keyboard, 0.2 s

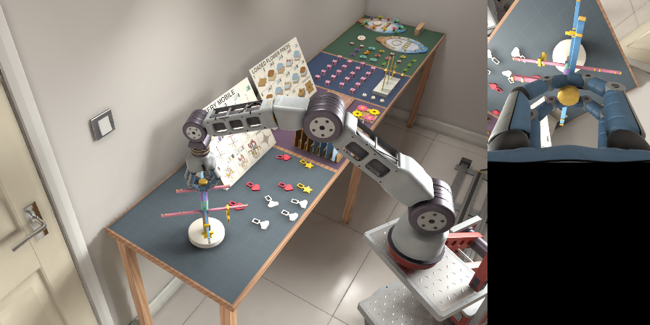R -133 1016 1077, 1 100 0, -95 1 -32, 0, tips 18 -6 130, 18 4 131, -18 5 131, -18 -5 131. Base. Camera 2047, 0 64 76, 100 0 0

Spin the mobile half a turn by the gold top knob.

> a3 s1 e15 index 0 1 1 middle 0 1 1
